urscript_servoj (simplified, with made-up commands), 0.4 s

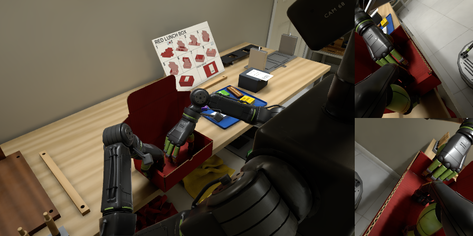R joints 40 20 -40 89 70 -84 -49, 451 -38 817, -2 1 -100, -4 100 1, 60, tips 15 10 124, 21 84 126, 4 85 125, -13 84 122, -28 87 109. L joints 36 26 -33 98 66 -93 -46, 442 107 837, 0 10 -100, -4 99 10, 13, tips 16 -38 122, 21 -66 125, 4 -67 125, -12 -66 121, -27 -64 109. Torso joints 402. Base. Camera -58 435 1482, 61 -54 -58, -68 -73 -3
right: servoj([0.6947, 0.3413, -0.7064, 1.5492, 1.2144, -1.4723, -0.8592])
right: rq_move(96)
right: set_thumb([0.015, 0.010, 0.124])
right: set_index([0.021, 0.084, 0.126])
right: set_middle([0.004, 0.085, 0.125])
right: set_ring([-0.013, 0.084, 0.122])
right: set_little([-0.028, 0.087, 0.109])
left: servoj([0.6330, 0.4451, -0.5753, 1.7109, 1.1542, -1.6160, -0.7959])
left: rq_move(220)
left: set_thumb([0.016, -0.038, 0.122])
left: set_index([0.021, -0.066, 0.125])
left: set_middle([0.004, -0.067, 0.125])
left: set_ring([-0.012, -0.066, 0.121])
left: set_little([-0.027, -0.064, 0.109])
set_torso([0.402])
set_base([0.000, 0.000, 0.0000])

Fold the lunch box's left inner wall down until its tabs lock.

right: servoj([0.6810, 0.3446, -0.7078, 1.5375, 1.2123, -1.4632, -0.8731])
right: rq_move(95)
right: set_thumb([0.015, 0.009, 0.125])
right: set_middle([0.004, 0.084, 0.126])
left: servoj([0.6399, 0.4455, -0.5788, 1.7154, 1.1515, -1.6278, -0.7838])
left: rq_move(255)
left: set_thumb([0.020, -0.068, 0.107])
left: set_index([0.020, -0.042, 0.117])
left: set_middle([0.004, -0.054, 0.121])
left: set_ring([-0.012, -0.062, 0.120])
left: set_little([-0.027, -0.062, 0.109])
set_base([0.000, 0.000, 0.0007])
